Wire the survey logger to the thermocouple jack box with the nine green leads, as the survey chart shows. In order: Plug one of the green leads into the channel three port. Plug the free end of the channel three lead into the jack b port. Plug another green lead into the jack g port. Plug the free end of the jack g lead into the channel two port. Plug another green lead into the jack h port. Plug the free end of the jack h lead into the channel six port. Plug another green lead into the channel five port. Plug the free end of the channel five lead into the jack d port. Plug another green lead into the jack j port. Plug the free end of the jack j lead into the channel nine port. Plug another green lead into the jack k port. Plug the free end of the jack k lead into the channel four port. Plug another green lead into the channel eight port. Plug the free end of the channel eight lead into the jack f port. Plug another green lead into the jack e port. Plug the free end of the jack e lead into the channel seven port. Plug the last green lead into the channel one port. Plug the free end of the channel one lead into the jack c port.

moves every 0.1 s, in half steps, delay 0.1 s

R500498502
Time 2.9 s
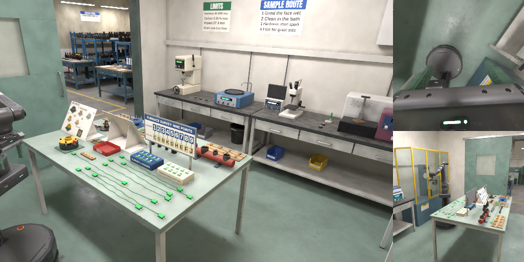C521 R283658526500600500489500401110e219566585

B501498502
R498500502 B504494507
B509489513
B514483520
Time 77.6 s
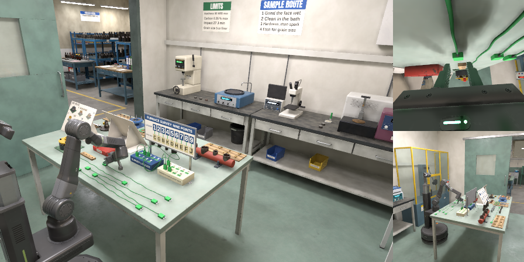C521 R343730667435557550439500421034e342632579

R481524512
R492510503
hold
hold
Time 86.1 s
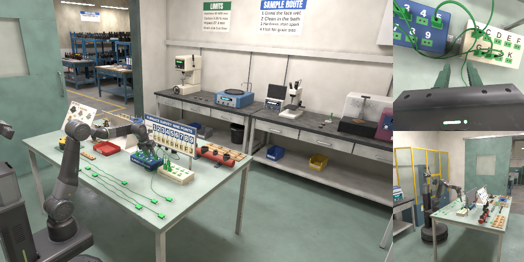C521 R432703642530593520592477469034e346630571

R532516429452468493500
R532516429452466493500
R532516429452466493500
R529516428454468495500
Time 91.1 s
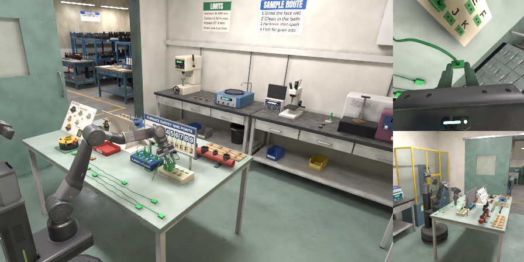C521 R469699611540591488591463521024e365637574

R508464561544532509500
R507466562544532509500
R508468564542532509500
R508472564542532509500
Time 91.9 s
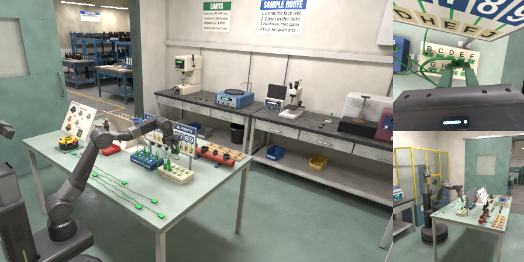C521 R474690639532590530589483457024e373644579

R500584513538528507500
R497592500526520505500
R498586497514510502500
R499570498506504501500
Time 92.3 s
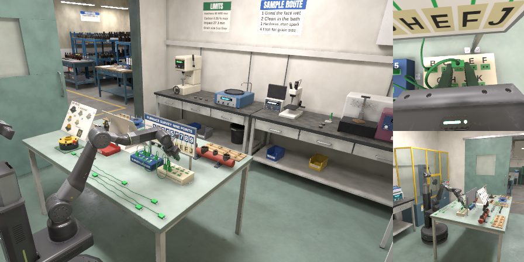C521 R474707642534583544580499440024e371642576

R498550497
R496524498
hold
hold
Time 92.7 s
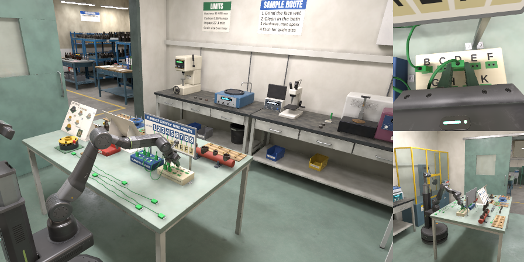C521 R474716642534582545579500439024e373643577

R499498498
hold
hold
R497500500
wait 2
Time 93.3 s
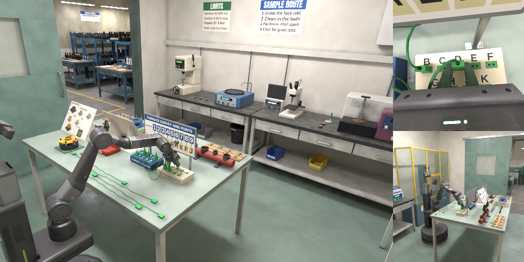C521 R474716642534582545579500439024e373643577

hold
R497502500
R496508498
R496512498
R497514500
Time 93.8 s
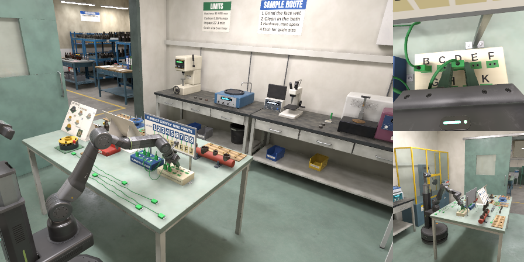C521 R474717642534582545579500439024e373643577

R498518501
R499524498
R499528498
R499530498
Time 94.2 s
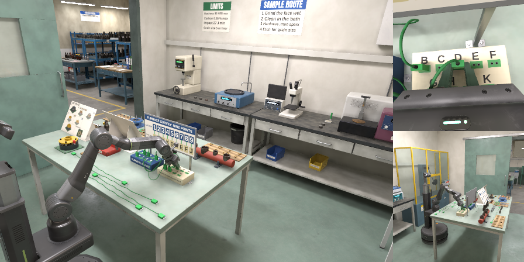C521 R474720642535582546579500439024e373643577

hold
hold
R497510500
R497500500
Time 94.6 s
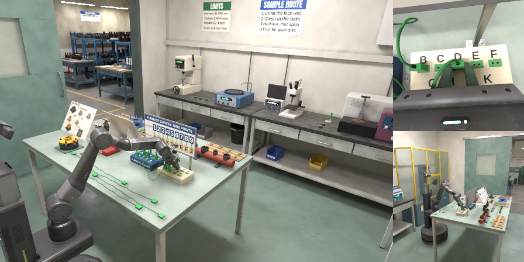C521 R474721642535581546579500439024e374643577

R497498500
hold
hold
R497498500500500500510
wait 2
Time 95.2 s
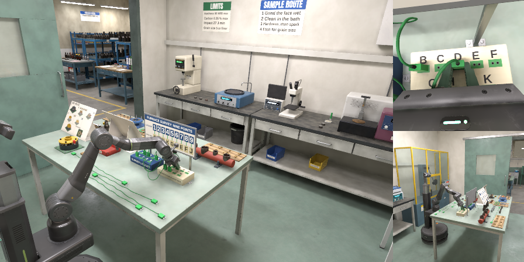C521 R474721642535582545579500439024e374644577

hold
hold
hold
R493484490
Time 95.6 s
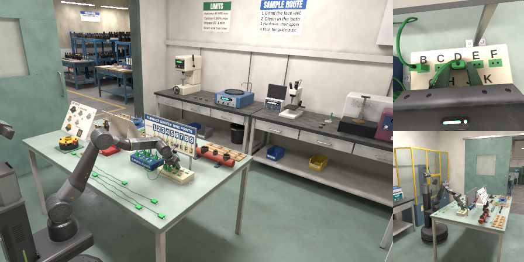C521 R474721642534582545579500439034e374644577

R480458477
R458434461494498499500
R436424451486492498500
R421436452476482495500
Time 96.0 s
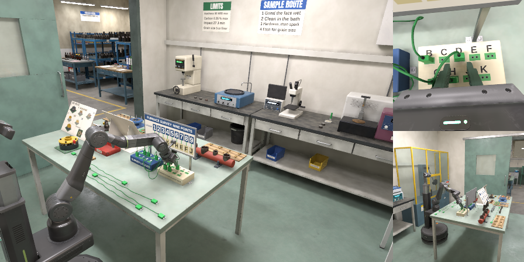C521 R468712636534583543580498440034e368639573

R418458461465474496500
R422482473456470495500
R427496480454468495500
R430502483454468495500
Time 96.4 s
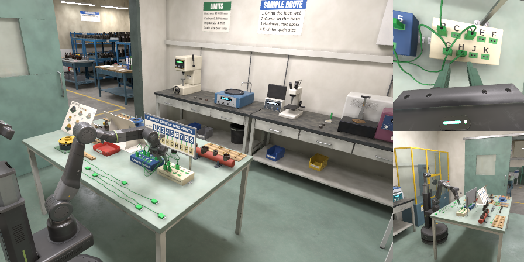C521 R451704629531591527590482460034e356632568

R431508484454468495500
R430512487454468495500
R430514490454468495500
R430514490455466494500
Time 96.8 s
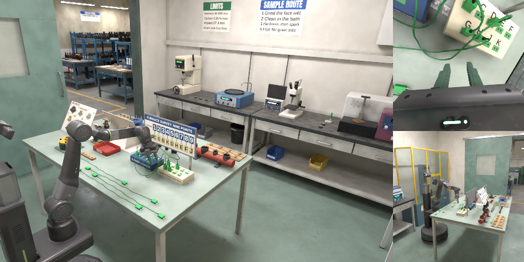C521 R437706626531595502595469490034e348630569

R430514487455466494500
R430514487455468494500
R432516489455470494500
R432516489454468495500
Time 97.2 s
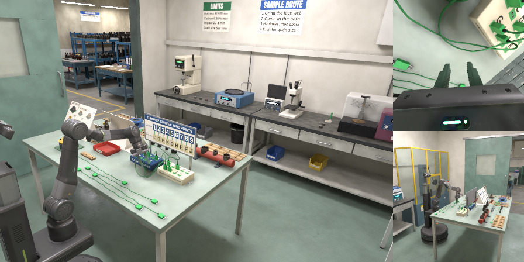C521 R422709624538590479591467525034e342629571

R432514489454468495500
R432514489455468494500
R432516486455470494500
R430518487456470495500
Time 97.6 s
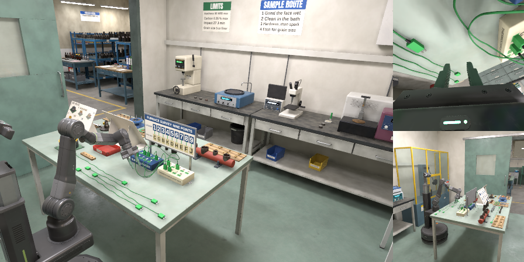C521 R408713622550577461580477555034e336628574

R428520487456468495500
R424524485459470496500
R418534481465478496500
R430542480478486497500
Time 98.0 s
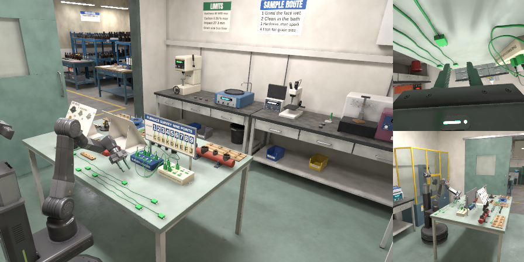C521 R392718619562561452565494576034e330629577

R458546481490494500500
R483538488498498501500
R495520494
hold
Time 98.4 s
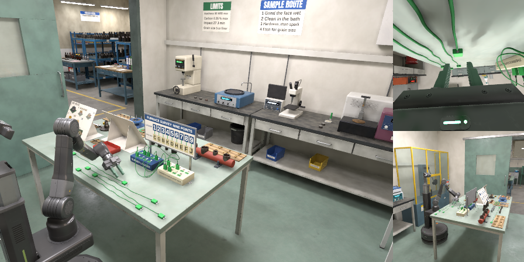C521 R384726616566557450561500580034e326630581

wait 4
R502500499
hold
R502500499
hold
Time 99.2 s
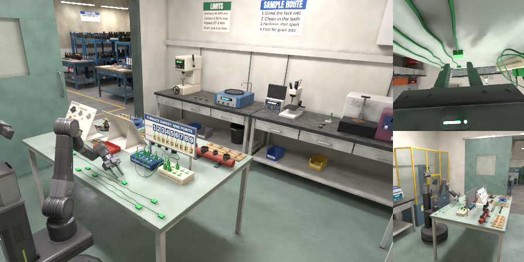C521 R384726616565557450561500579034e326630582

hold
R521518484
R538536471
R537540470
R526532478
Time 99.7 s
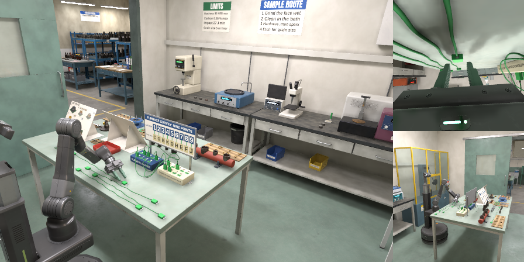C521 R389731612565557450561500579034e328631583

R513518488500500500500
R504506495
hold
hold
R500498500500500500466
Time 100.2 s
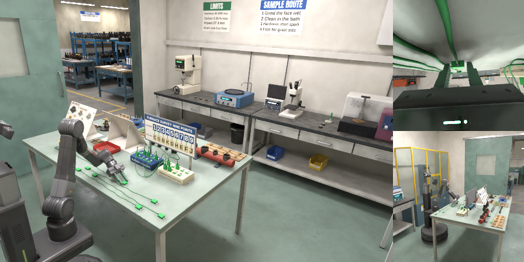C521 R391735610565557450561500579034e330632585

hold
hold
hold
hold
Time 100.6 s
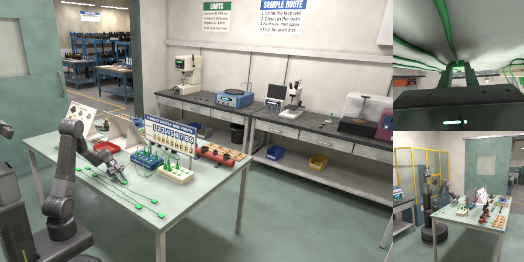C521 R391735611565557450561500579024e330632585

hold
R499494498
R494470502
R494442502503502500500
R513422488511508502500
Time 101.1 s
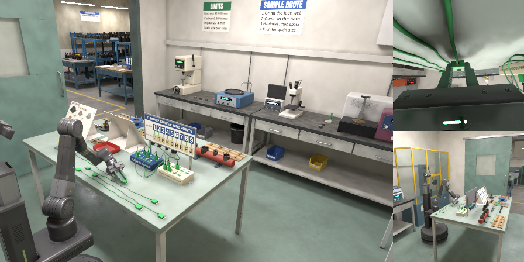C521 R391731611565557450561500579024e330632583

R539418468522516503500
R556436455532524503500
R561458452538528504500
R562472459541530504500
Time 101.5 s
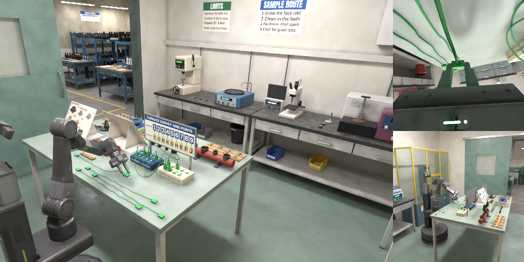C521 R399716604557568454571488569024e330626567

R564474469544530505500
R568476481544530505500
R568476491541530504500
R570476503541530504500
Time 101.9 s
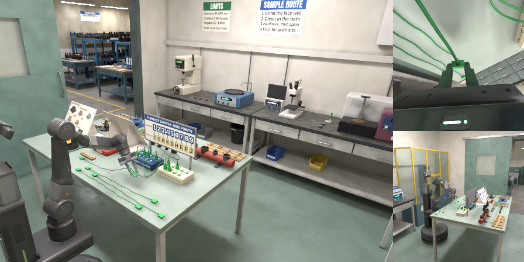C521 R413711599544583466585473545024e332624557

R570478513541530504500
R567478520544530505500
R565480526544530505500
R564478532542530503500
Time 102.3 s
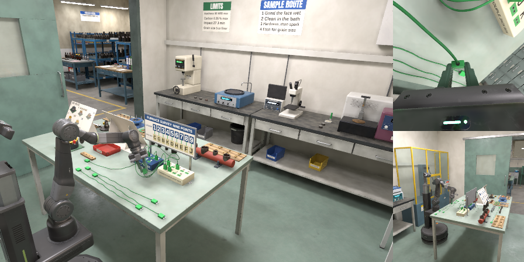C521 R428706602535593485593467514024e337624558

R564480535541530504500
R562480536542530506500
R560482537544530505500
R559482538544530505500
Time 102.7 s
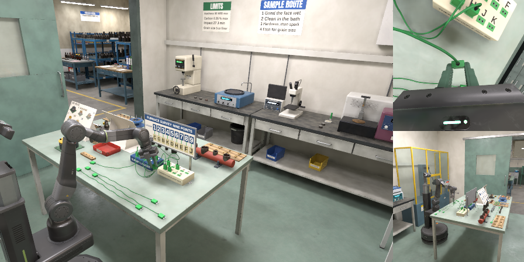C521 R442702609530595507594471483024e345627560

R559484538544530505500
R562488539544530505500
R564494539542530503500
R568512544541528504500
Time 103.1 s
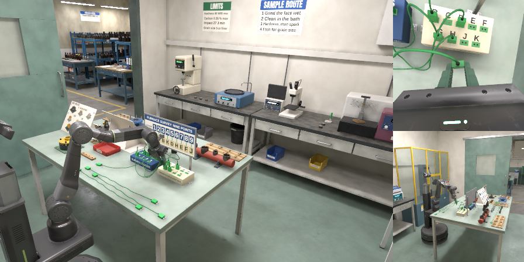C521 R456700618531590530588485455024e353629562

R570530547536524505500
R556552538525518504500
R531564524513510500500
R511560512506504498500
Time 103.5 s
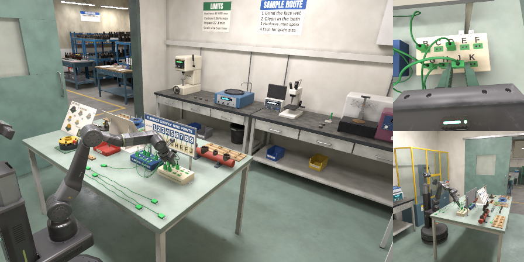C521 R469708627534583544580500440024e364635567

R502544506
R498524501
hold
hold
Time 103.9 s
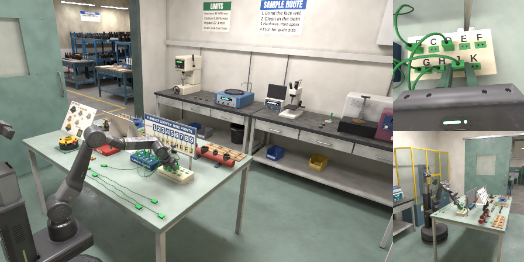C521 R470716628535582545579500439024e368637569

hold
hold
hold
R496498501
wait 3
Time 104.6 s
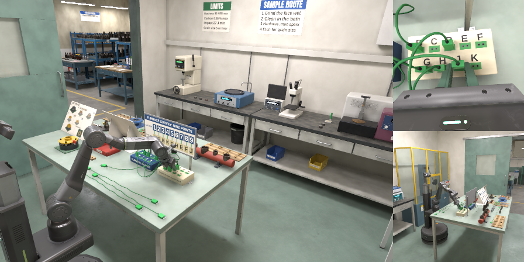C521 R470716628535582545579500439024e368637569

R496502498
R496506498
R498510497
R499514498
R497518500
